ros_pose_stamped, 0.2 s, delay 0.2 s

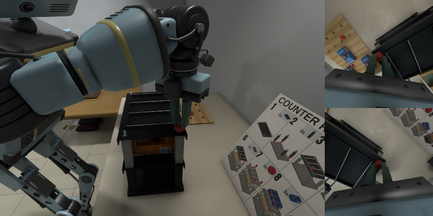R 616 -232 1076, 0 1 -100, 84 -54 0, 17. L 575 8 1076, 0 0 -100, -60 -80 0, 17. Base. Camera 602 -588 1307, -7 87 -48, 100 7 -2
right_pose: {position: {x: 0.6159, y: -0.2318, z: 1.0761}, orientation: {x: -0.877, y: -0.480, z: -0.002, w: 0.003}}
right_gripper: {position: 0.0167}
left_pose: {position: {x: 0.5747, y: 0.0077, z: 1.0761}, orientation: {x: -0.949, y: 0.315, z: 0.002, w: 0.001}}
left_gripper: {position: 0.0170}
base: {forward: 0.0000, left: 0.0000, turn_left: 0.000}

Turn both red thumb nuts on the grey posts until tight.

right_pose: {position: {x: 0.6154, y: -0.2319, z: 1.0756}, orientation: {x: -0.599, y: -0.800, z: -0.002, w: 0.000}}
left_pose: {position: {x: 0.5749, y: 0.0080, z: 1.0753}, orientation: {x: -0.994, y: -0.110, z: 0.002, w: 0.001}}
